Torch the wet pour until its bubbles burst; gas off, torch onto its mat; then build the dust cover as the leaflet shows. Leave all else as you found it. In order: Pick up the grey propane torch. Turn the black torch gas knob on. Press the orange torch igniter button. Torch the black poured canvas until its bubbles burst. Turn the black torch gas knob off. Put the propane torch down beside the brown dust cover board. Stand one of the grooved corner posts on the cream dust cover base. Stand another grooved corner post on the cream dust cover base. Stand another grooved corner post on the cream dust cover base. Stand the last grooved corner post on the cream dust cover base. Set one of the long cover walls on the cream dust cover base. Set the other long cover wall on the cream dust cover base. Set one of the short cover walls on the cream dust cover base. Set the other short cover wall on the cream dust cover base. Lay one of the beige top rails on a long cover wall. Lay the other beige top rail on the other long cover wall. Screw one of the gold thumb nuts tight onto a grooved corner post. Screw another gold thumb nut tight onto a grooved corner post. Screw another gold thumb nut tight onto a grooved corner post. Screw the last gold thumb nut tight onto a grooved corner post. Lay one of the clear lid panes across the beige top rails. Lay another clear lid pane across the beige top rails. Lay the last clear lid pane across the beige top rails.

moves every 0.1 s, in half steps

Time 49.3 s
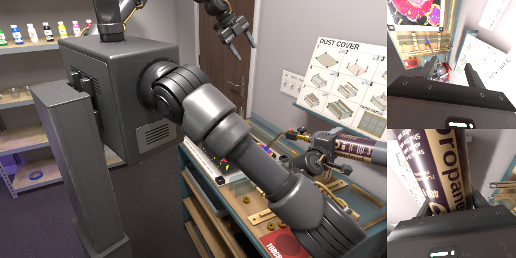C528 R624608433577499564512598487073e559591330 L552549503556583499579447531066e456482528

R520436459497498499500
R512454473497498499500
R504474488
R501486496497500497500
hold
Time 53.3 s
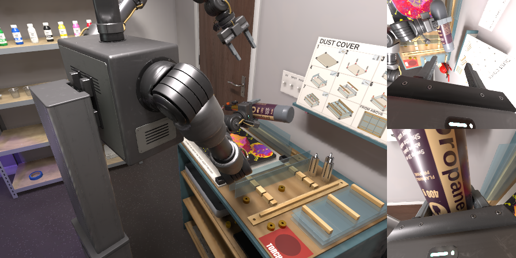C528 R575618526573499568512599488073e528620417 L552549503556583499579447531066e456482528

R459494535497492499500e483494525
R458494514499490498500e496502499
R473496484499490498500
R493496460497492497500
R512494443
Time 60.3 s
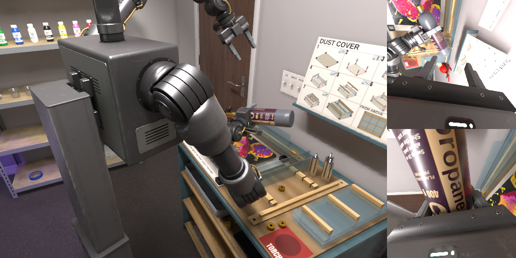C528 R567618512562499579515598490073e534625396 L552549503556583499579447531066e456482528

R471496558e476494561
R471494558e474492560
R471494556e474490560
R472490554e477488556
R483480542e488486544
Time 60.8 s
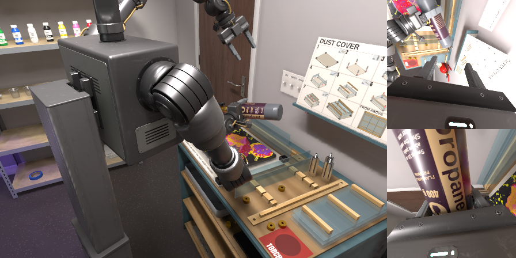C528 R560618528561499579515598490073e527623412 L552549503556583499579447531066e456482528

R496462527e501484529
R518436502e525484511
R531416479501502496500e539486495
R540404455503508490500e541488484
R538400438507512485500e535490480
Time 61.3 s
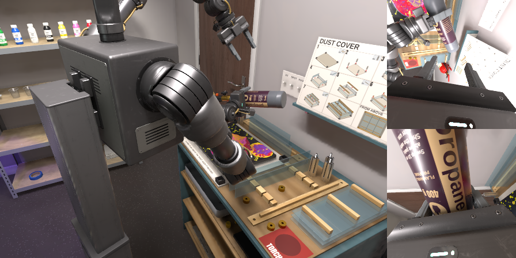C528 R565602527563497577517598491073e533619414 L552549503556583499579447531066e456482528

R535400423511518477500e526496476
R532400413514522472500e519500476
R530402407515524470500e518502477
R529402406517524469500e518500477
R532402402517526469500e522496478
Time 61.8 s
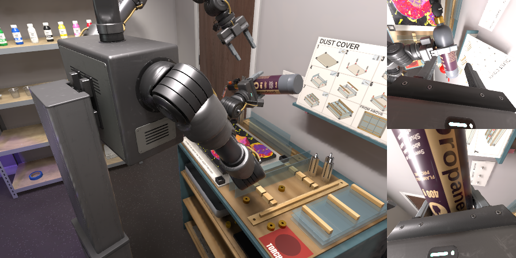C528 R574577505573472562538593498073e538619407 L552549503556583499579447531066e456482528

R530404403518526471500e514500478
R527410411516524471500e505504477
R522418421512520475500e510500480
R514438440508514480500e518494485
R508460461506510487500e516494492
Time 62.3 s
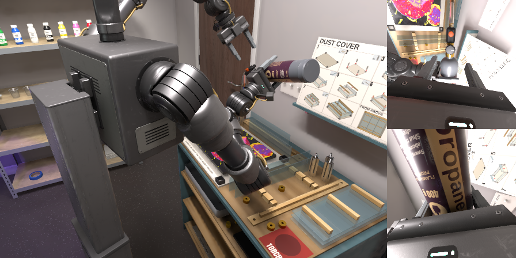C528 R581556483574448542557582500073e541619402 L552549503556583499579447531066e456482528

R504478482e509494497
Re506496498
hold
hold
hold
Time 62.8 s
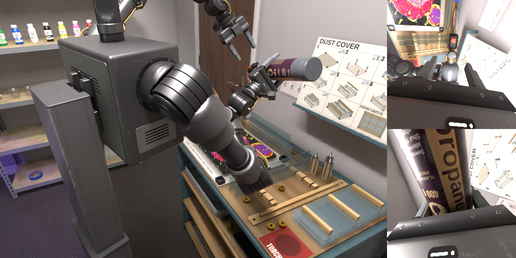C528 R581554481574445539559581501073e542619401 L552549503556583499579447531066e456482528

L501504497500502500480
L508512497
L516524499
L523534499
L525536500
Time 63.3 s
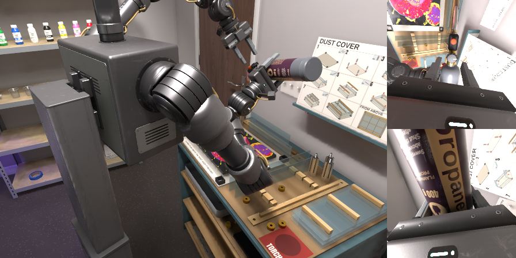C528 R581554481574445539559581501073e542619401 L556555503556583499579447530046e460485528

L523532499
L516526499
L512520498
L506512498
L504506499
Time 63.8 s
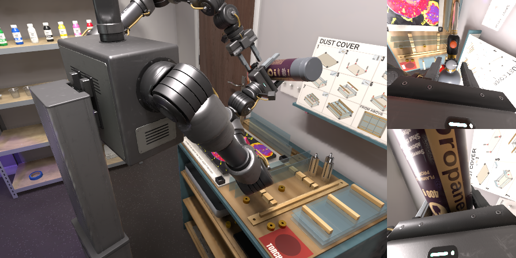C528 R581554481574445539559581501073e542619401 L560561503556583499579447530046e465490527

hold
L497502499
hold
L497498499500500500476
hold
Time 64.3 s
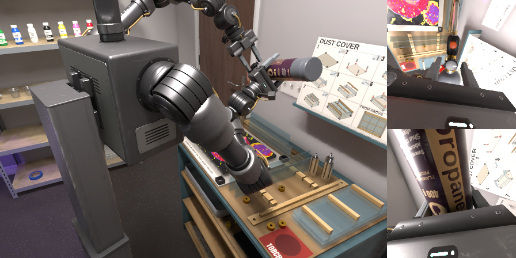C528 R581554481574445539559581501073e542619401 L561561503556583499579447530042e465490527

hold
hold
hold
hold
L496498499506510498500
L496498499516524499490e497488491
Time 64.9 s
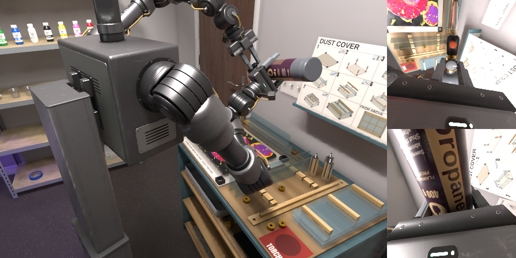C528 R581554481574445539559580501073e542619401 L561561503556583498580446525029e465490527

R498494501496500499500 L496500499531546498500
L497498497546566497500
R500494500 L497498497554578498500
L497498497559586499500e497472473
L497498497561588498500
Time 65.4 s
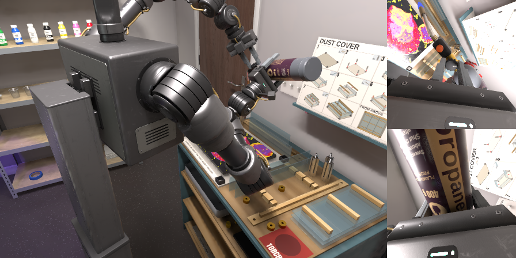C528 R581554481574445539560580500073e542619401 L561561503556583499572451450029e465485523

L495498498561590498500
L495498498556586498500
L496498499552580497500
L496498499544568498500e497494497
L496498499532552500500
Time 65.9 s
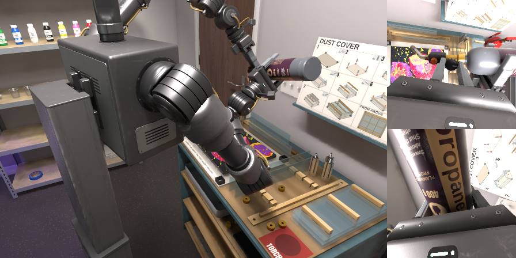C528 R581554481574445539560580500073e542619401 L561561503556583500519487403029e464480517

L496498499519532500521
L494500500510516499500
hold
hold
L495494498
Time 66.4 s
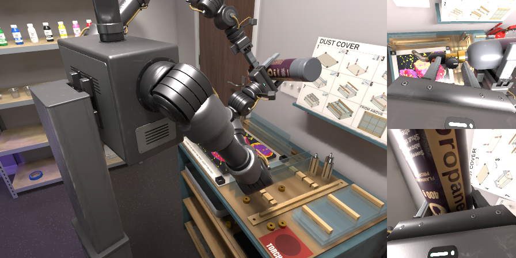C528 R581554481574445539559581500073e542619401 L561561503556583499508493401050e464480518

L491488499
L483478499
L475466500
L468456500
L466454499
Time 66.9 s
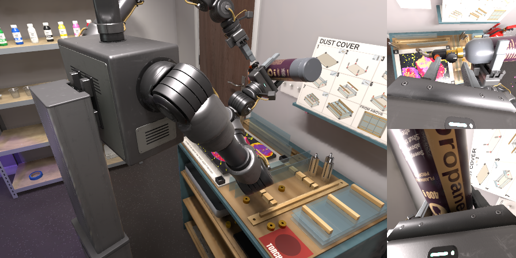C528 R581554481574445539559581500073e542619401 L556554503556583499508493401050e459476518

L472462497
L480472498
L489484499
hold
hold
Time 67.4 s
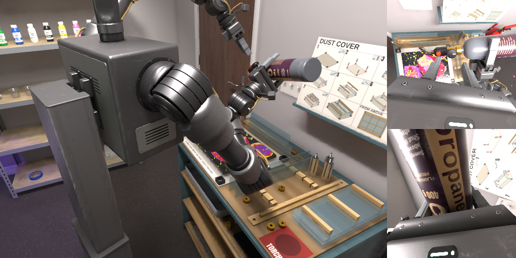C528 R581554481574445539559581500073e542619401 L552549503556583499508493401050e454472518

hold
L496498499
hold
hold
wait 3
L499498496
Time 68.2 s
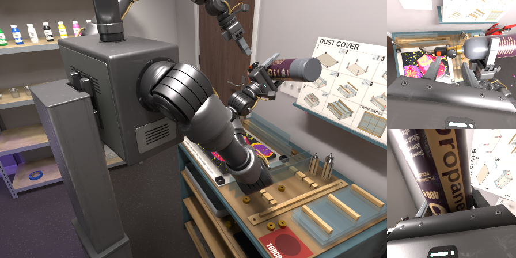C528 R581554481574445539559581500073e542619401 L552549503556583499508493401050e453472518

hold
hold
hold
L496494499
R497494499498500501500 L489490499
R501498497499498503500 L482484502501500502500
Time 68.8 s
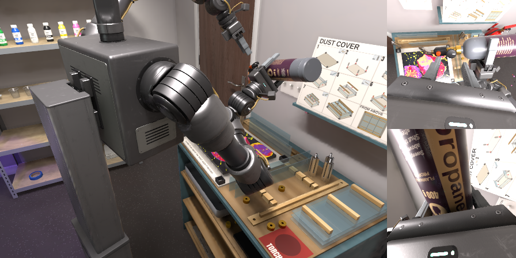C528 R582554481574446539559581500073e542619401 L552548503556583499508493401050e453472518

R502504495498494507500 L472482505
R509512489498490513500 L460486512499500504500
R514520485498484520500 L447492518501500508500e462484507
R520530478501478527500 L434498524502500512500e456486515
R523538473501476534500 L424502530501502515500e454498533
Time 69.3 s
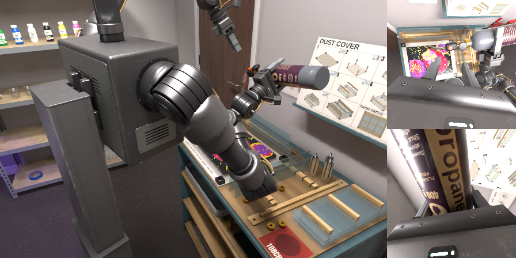C528 R585560478576457548545589509073e544620393 L541546507551586499509494401050e444469520

R523542469500474536500 L416512539499502517500e450502540
R521544470500472536500 L408524546500500519500e449504536
R520544466500472536500 L402532553501500523500e452514544
R516542461500474538500 L401536551501502523500
R513542458500474538500e559428376 L401536551501502523500e455520543
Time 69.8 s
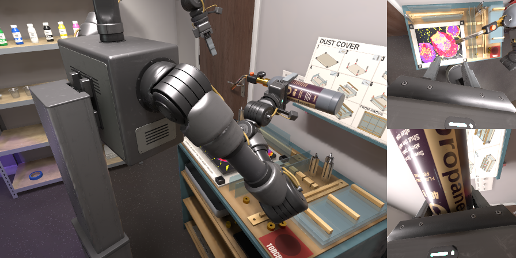C528 R591573469572483567506598519073e555613368 L517552519535593499508496400050e431471532

R510542454500474536500e560406367 L401536551501500523500e457522542
R506542449500474536500e556386367 L399536551501500523500e458528544
R503542446500474536500e542378374 L400536553501500523500e459530539
R500540445501474535500e526378385 L402534553501500523500e462532538
R497540442501472535500e512382399 L405534549501500523500e464532536
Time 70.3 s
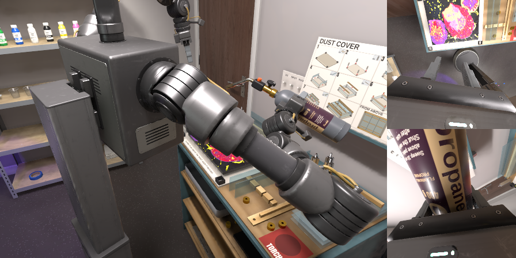C528 R592585457555503583465591520073e567585335 L492562533516599500509498400050e419479543

R492540439500472536500e498392414 L416530544500500519500
R491540436500472538500e487406426 L426526538499500517500
R486540433502474537500e483418438 L441518531501500515500
R482540430502474537500e480430448 L453514524502502512500
R482538428502474537500e483438462 L467510515
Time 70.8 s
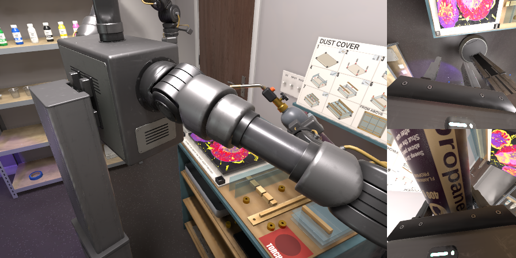C528 R589598440528516595430571509073e564562316 L474568542502600500508500400050e412482547

R477538426502472537500e483446468 L480506509501500504500
R474534422504472537500e483458476
R471536421502472537500e486470484
R468536418504474537500e490480489
R465536415504472537500e494490496
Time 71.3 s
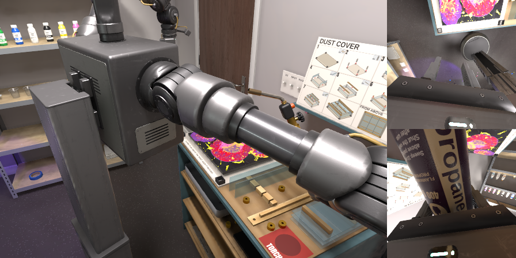C528 R582609419497517599409539490073e560552309 L472569544500600500508500400050e411483547

R461534412504472537500
R461532412504472537500 L496500501
R458540415503474535500
R462544426504478530500
R470550443503482522500
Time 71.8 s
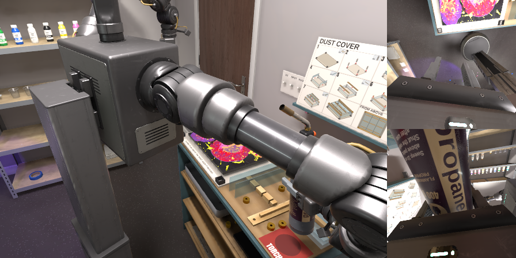C528 R573620397470508595405507469073e559556309 L472569544500600500508500400050e411483547

R479554456503486516500
R486554477503492508500
R490552491501496504500
R496542499
R498532501
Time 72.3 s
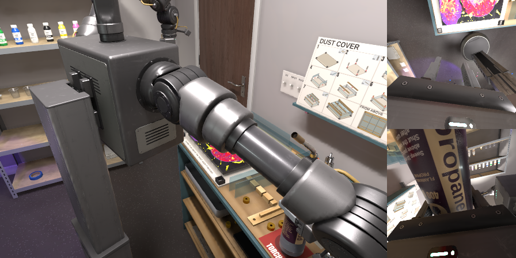C528 R570634390463503593407499463073e557571312 L472569544500600500508500400050e411483547

R498520501
R496514501
R498508501
R498506501
hold
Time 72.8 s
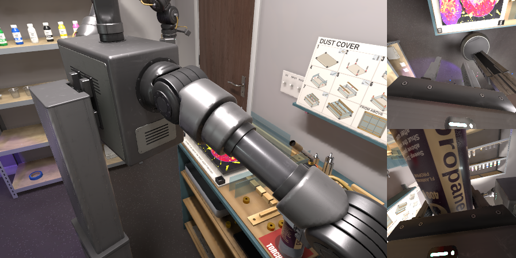C528 R570639390463503593407500463073e556576314 L472569544500600500508500400050e411483547

R498498501
hold
R498496501502500499500
hold
hold
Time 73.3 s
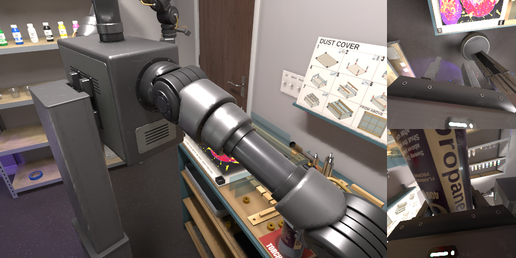C528 R570639390463502593407500463073e556577314 L472569544500600500508500400050e411483547

hold
hold
R500498500
R501498502 L499502503
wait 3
R500496500 L498498501
hold
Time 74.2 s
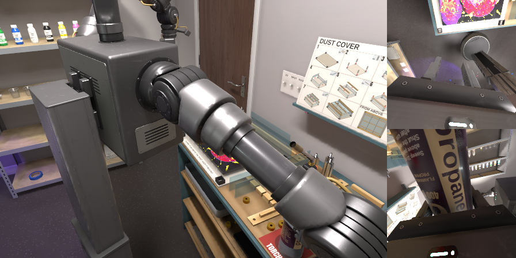C528 R570639390463502593407500463073e556577314 L472569544500600500508500400050e411483548

hold
L498500501
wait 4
R498498501500500500537
hold
hold
hold
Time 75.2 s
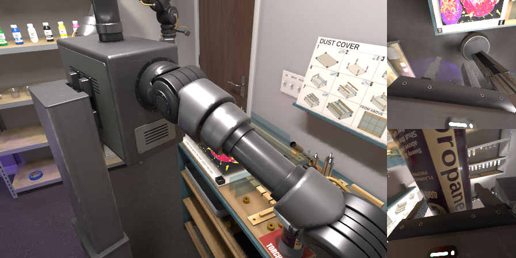C528 R570638391463502593407500463109e556577314 L472569544500600500508500400050e411483548

hold
hold
hold
Re493498492
hold
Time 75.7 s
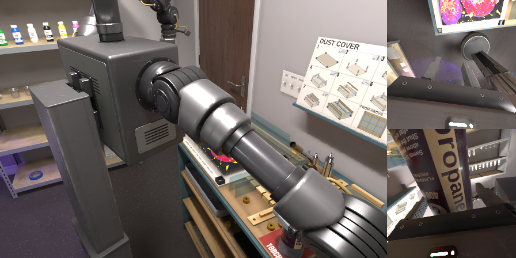C528 R570639391463502593407500463110e556577313 L472569544500600500508500400050e411483548

Re487498487
hold
Re485500486
R500500500
Re486506490
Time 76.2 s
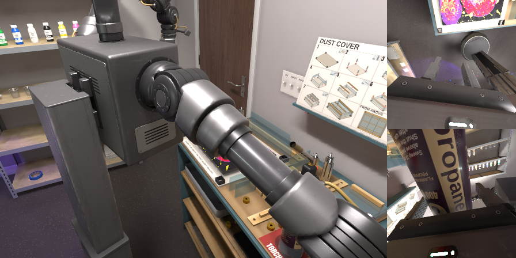C528 R570639390463502593407500463110e552577310 L472569544500600500508500400050e411483548

hold
Re487510494
hold
Re487514500
Re491520505
